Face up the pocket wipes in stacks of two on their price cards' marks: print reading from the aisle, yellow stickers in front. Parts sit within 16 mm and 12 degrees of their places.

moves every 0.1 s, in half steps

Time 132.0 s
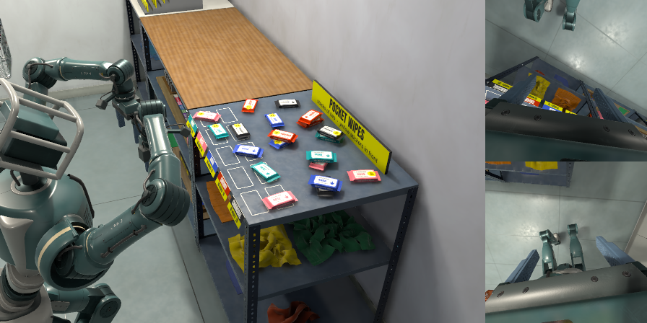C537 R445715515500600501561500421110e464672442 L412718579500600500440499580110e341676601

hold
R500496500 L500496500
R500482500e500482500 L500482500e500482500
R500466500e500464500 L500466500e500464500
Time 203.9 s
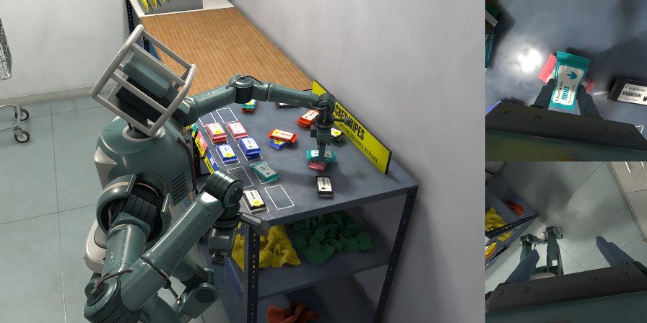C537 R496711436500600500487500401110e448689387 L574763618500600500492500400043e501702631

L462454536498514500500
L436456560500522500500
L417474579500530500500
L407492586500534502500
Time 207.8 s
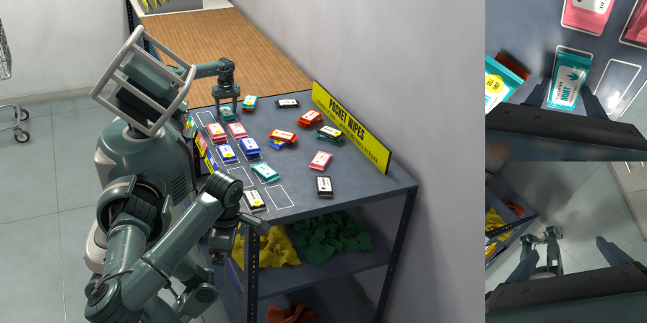C537 R496711436500600500487500401110e448689387 L483770704499600500406500465062e429706654

L500478500
L504460496500498498500
L523442480502492500500
L546432461504484502500
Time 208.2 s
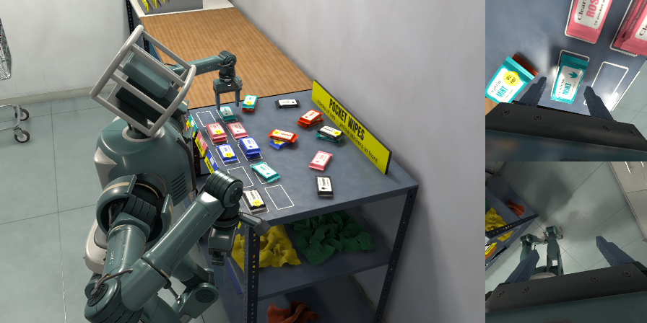C537 R496711436500600500487500401110e448689387 L486759701500600502408500461073e428705654

L572450437508472505500
L589478420510464507500e542498505
L597494412508460507500
L599498411508458507500
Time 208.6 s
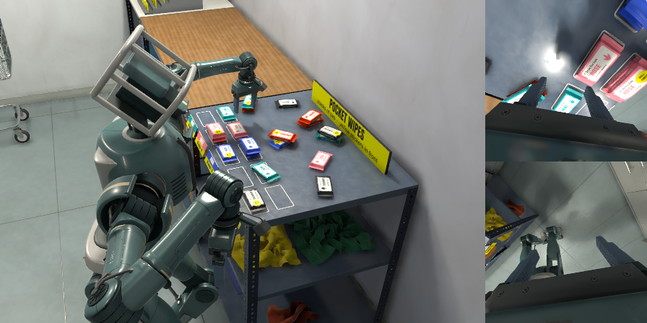C537 R496711436500600500487500401110e448689387 L506754684493599508422500438073e436704655

L598502409508458507500
L598500410509458509500
L598500410507458510500
L597500414507460510500
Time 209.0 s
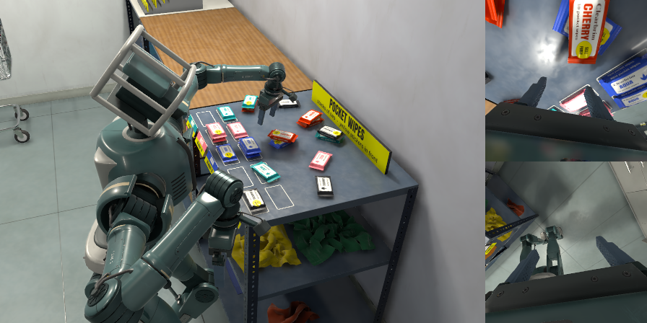C537 R496711436500600500487500401110e448689387 L527755665483598511444500417073e458702654

Re500500500 L587502422507464510500e608488469
L572502433505470508500
L545502459502480504500
L519506483
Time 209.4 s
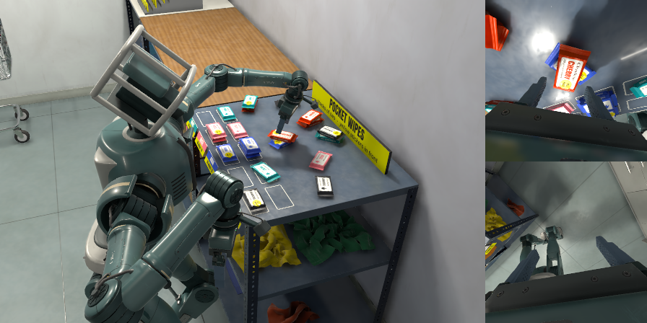C537 R496711436500600500487500401110e448689387 L540755653476597510461500408073e478700648

L504504498
hold
hold
L500526502
L500548502500498500500
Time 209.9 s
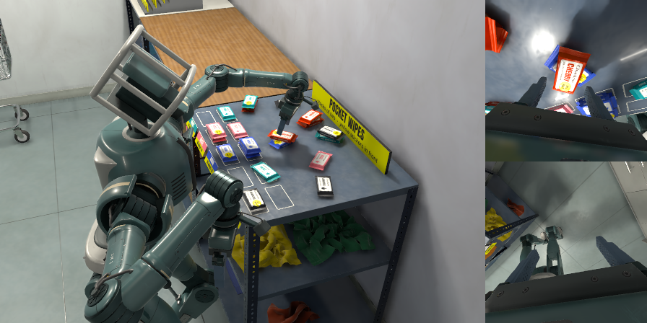C537 R496711436500600500487500401110e448689387 L540758653477597510461500408073e479701647

L500546500
L500530500
L500514500
hold
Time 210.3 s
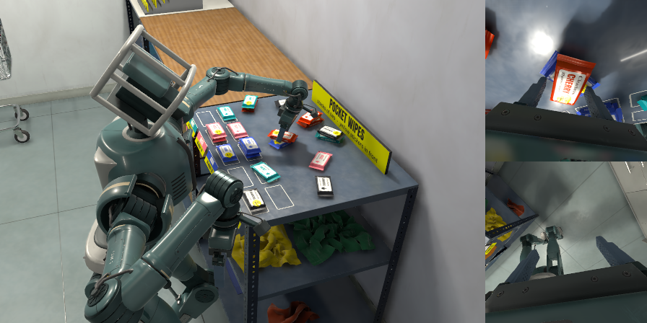C537 R496711436500600500487500401110e448689387 L540765653476597510462500408073e479703647

hold
L500498500500500500470
L500496500
hold
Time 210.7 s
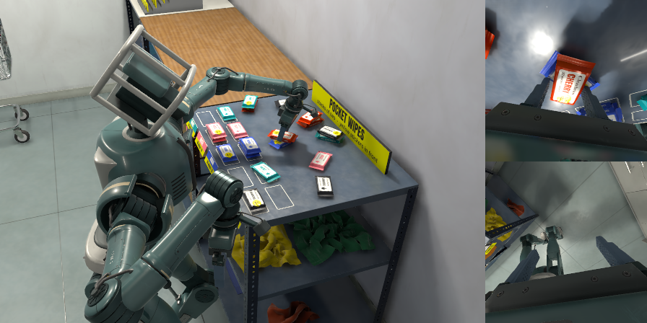C537 R496711436500600500487500401110e448689387 L541764653476597510462500408057e479703647

L500498500
L500498500
L500494500
L500480500
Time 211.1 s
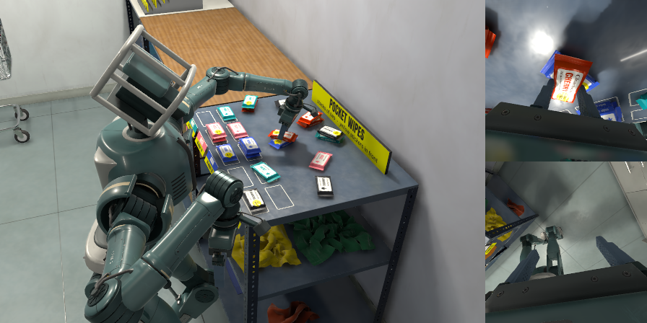C537 R496711436500600500487500401110e448689387 L540763653476597510462500408044e479703647

L498464496502498500500
L487456481500480500500
L475456461500458500500
L460474438500432500500
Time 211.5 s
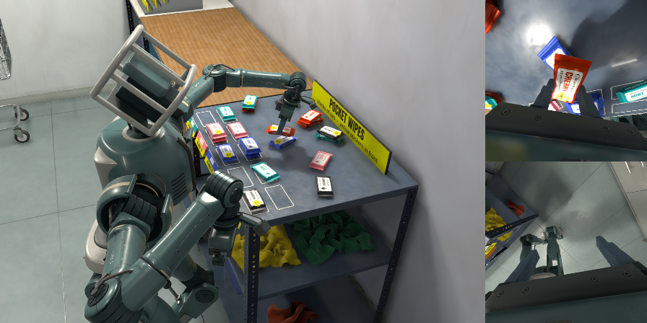C537 R496711436500600500487500401110e448689387 L537754647475597505483501401044e476701648

L447492421498412500500
L440500414498404502500
L442500410498402502500
L442500410498402500500
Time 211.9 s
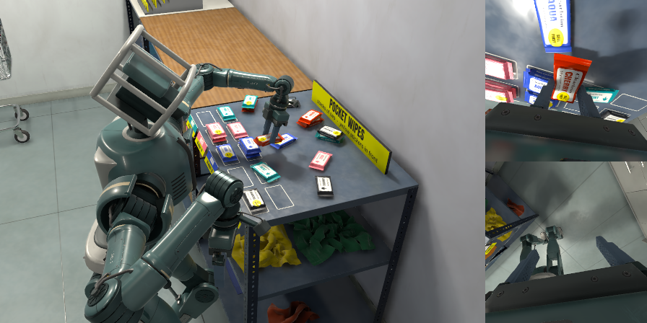C537 R496711436500600500487500401110e448689387 L524754628478597488552501414044e465702653

L442500412498400500500
L442500412498402502500
L442502412496402502500
L442502412496402500500
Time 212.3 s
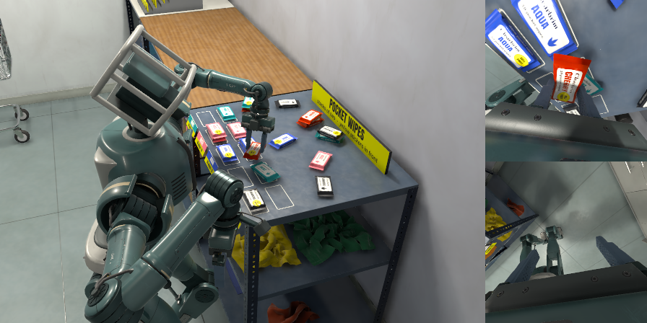C537 R496711436500600500487500401110e448689387 L512754609493597476596500471044e450702655

Re500498500 L442504414498404500500e438506502
L449518421498412502500
L458532433496426502500
L473532460498456500500
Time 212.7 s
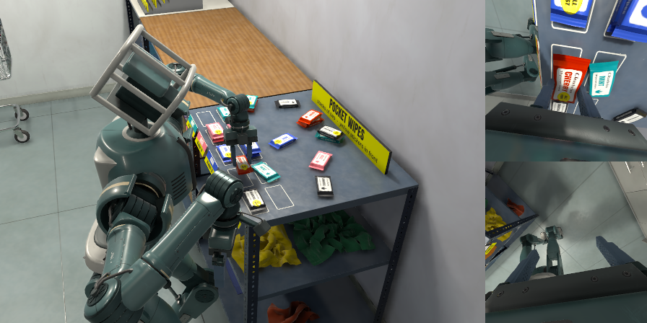C537 R496711436500600500487500401110e448689387 L501759594508597476595500530044e440703655

L489520483498480500500
L498510496
hold
L500500500500500500500
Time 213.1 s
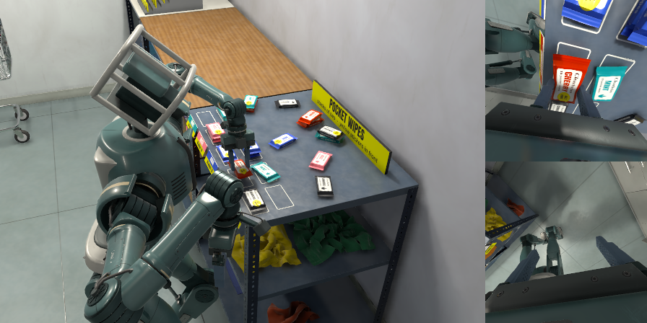C537 R496711436500600500487500401110e448689387 L501761593509597476594500534044e439703655

hold
hold
L500522500500506500500
L500544498500510500500
L500542498
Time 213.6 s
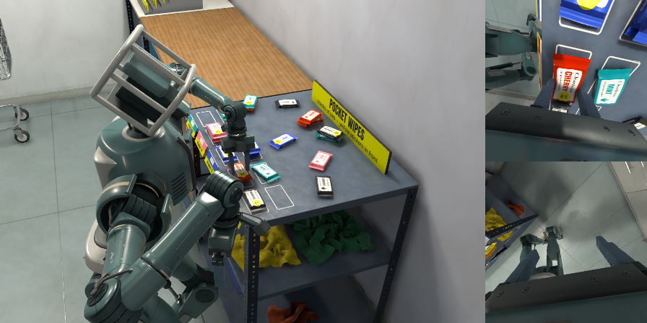C537 R496711436500600500487500401110e448689387 L501764593508597475595500532044e441703655

L500526500
L500512502
hold
L500502500
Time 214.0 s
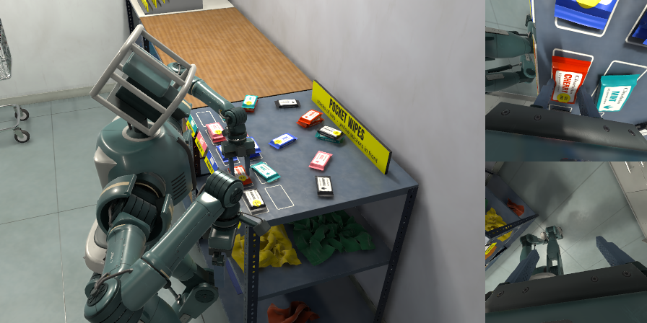C537 R496711436500600500487500401110e448689387 L501769592508597475595500530044e441703655

hold
L500500500500500502530
hold
L502498500
hold
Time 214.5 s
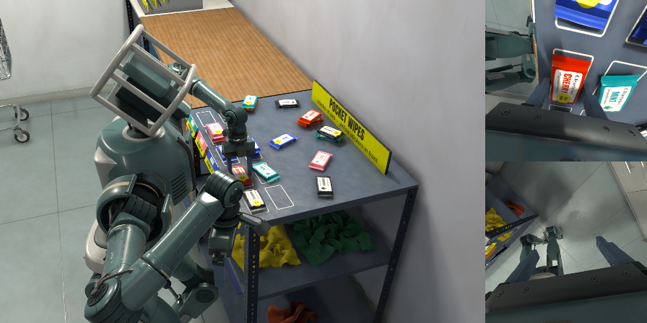C537 R496711436500600500487500401110e448689387 L501769592507597475595501530064e442703655

L500494500
L500478500
L504464502500502500500
L527462508502508500500
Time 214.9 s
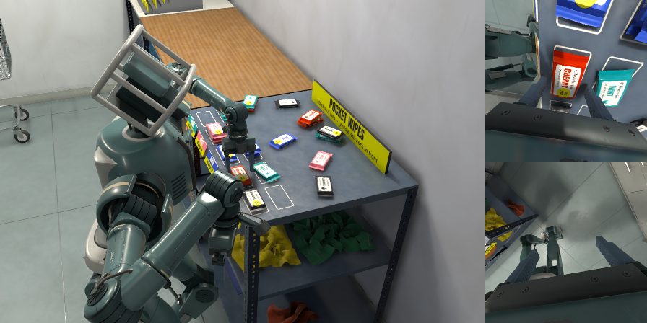C537 R496711436500600500487500401110e448689387 L501765593507597475596500530074e441703655

L557468518506518502500
L590482528510528503500
L615496539512534501500
L627502542512538501500
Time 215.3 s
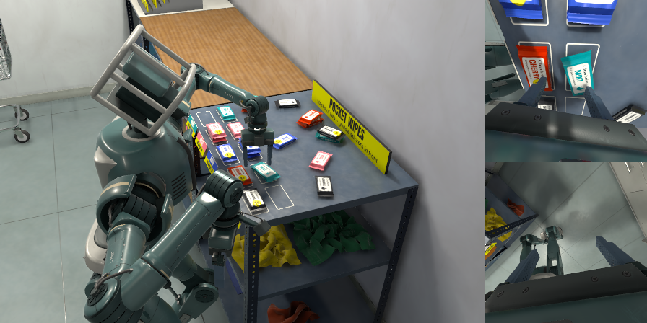C537 R496711436500600500487500401110e448689387 L519760599502598481599501511074e458703654

Re500500500 L629502544514538499500e608492469
L629502544514538497500
L629500544514538497500
L629502546516538495500
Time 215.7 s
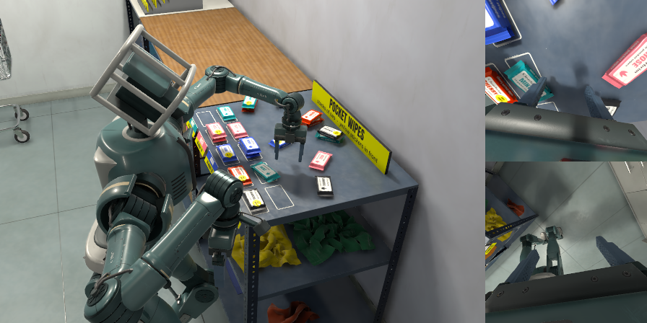C537 R496711436500600500487500401110e448689387 L547760608497599490598501483074e481702646

L627504546516538493500
L615504541514534495500
L596504534512526495500
L560506522508516495500
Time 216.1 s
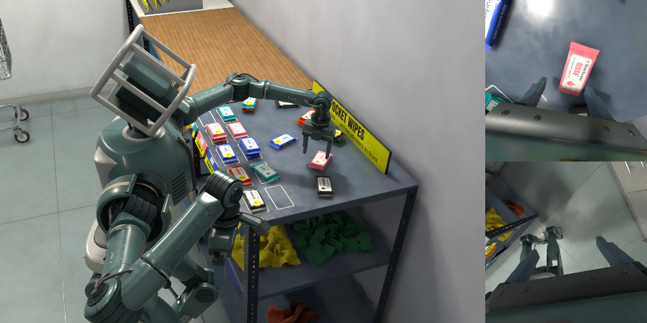C537 R496711436500600500487500401110e448689387 L572761616498600499591501459074e500702632

L525506512504506496500
hold
L502502502
hold
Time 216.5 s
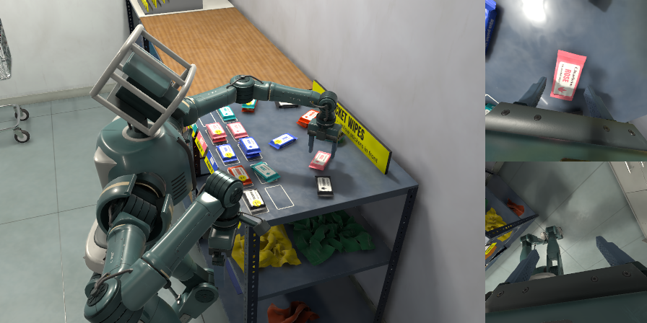C537 R496711436500600500487500401110e448689387 L575762617500600500590500456074e502702630

L500502500
hold
hold
L498526500
L496548500e496510502
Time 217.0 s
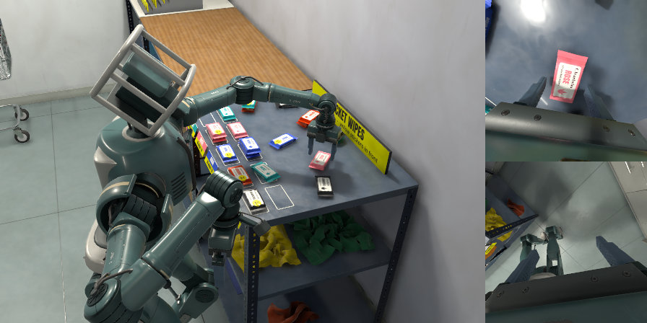C537 R496711436500600500487500401110e448689387 L575766617499600500590501456074e501703630

L496546500
L500526500
L500512500
hold
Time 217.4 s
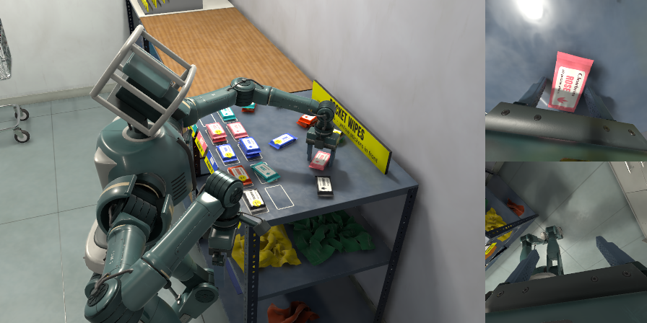C537 R496711436500600500487500401110e448689387 L574771617500600500590501456074e502705630

hold
L500500500
L500500500500500500470
hold
L500498500
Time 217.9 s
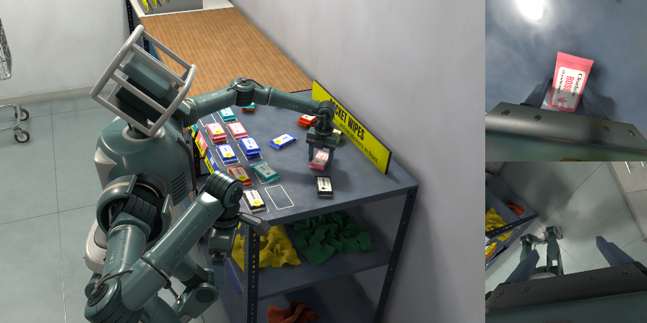C537 R496711436500600500487500401110e448689387 L574771617500600500590500456058e502705630

hold
L500496500
hold
L500494500
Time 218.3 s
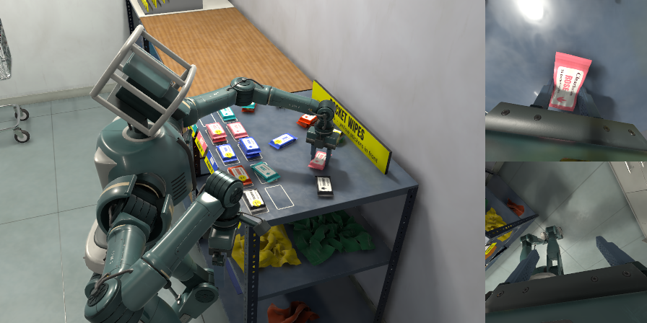C537 R496711436500600500487500401110e448689387 L574770617500600500590501456044e501705630

L500480500500500498500
L496462502500498498500
L475442516498492500500
L450434531498484500500
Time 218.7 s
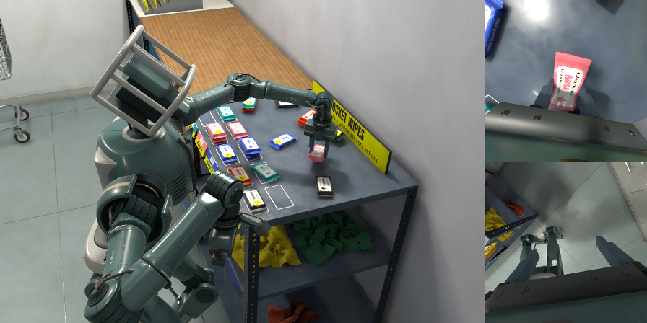C537 R496711436500600500487500401110e448689387 L571761620500600500592500460044e499702633

L419452553500476500500
L396480567500470502500
L388498573498468502500
L387502575498466500500
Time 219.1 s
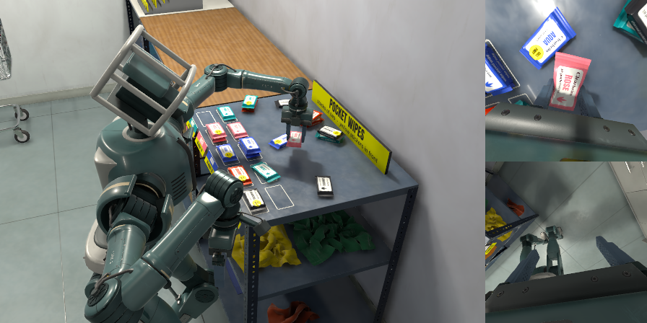C537 R496711436500600500487500401110e448689387 L549756634501600500598499482044e478700648

L386502573500466500500
L384502574500466502500
L384502574498468502500
L386502573498468502500
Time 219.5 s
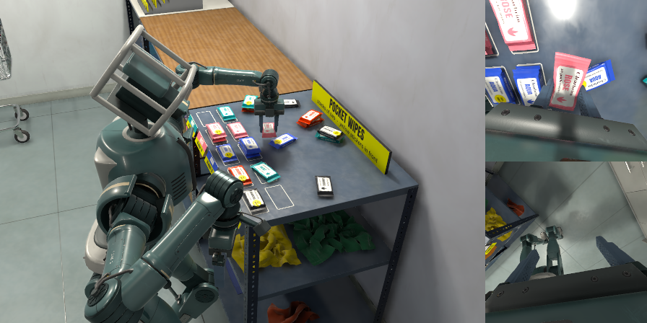C537 R496711436500600500487500401110e448689387 L524756650501600500600499507044e451703655

L388500573500466502500
L390502573500466502500e395514491
L400502567500472500500e407518486
L417504553500476500500
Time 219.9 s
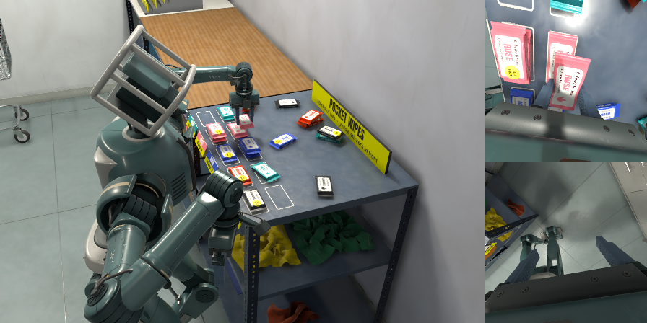C537 R496711436500600500487500401110e448689387 L501757665501600500595499530044e428705654

L448506533500484502500
L479506513
L496502504
hold
